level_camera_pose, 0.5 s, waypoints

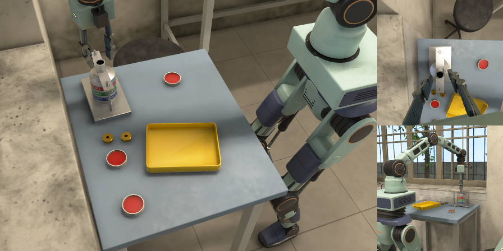R -205 756 850, -1 100 0, 80 0 60, 48. Base. Camera 929, 4 78 63, 100 -5 0
R449689463499600500580500560048 B500500500

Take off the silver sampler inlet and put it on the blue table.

R449694462
